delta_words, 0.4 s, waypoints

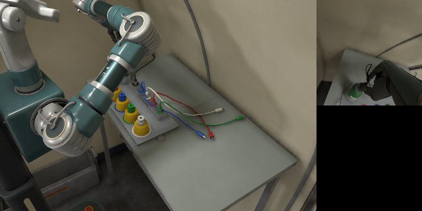R -157 578 1030, -2 99 13, 98 0 18, 4, tips 15 33 124, 16 61 125, 6 44 73, -10 41 63, -22 40 58. Base. Camera 794, 0 67 74, 100 0 0

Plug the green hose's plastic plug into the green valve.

R up 47 near 4 tipaway 0 open 10t500494500i499506500m500500501r500500503l500500502
